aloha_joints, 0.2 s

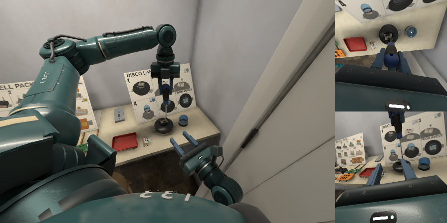R joints 6 9 -50 119 36 -28 -22, 345 154 140, 41 91 0, 91 -41 0, 50. L joints 113 56 -100 96 105 -98 -108, 464 297 241, -1 -1 -100, 53 -85 0, 32. Torso joints 407. Base. Head 33 40. Camera 100 47 495, 64 42 -64, 55 -83 0
[1.972, 0.973, -1.745, 1.673, 1.825, -1.710, -1.884, 0.30, 0.105, 0.152, -0.871, 2.077, 0.622, -0.486, -0.378, 0.45, 0.407, 0.000, 0.000, 0.000, 0.583, 0.699]

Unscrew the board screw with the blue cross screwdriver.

[1.987, 0.972, -1.771, 1.678, 1.830, -1.694, -1.982, 0.00, 0.105, 0.149, -0.869, 2.082, 0.620, -0.493, -0.375, 0.45, 0.406, 0.000, 0.000, 0.000, 0.583, 0.699]
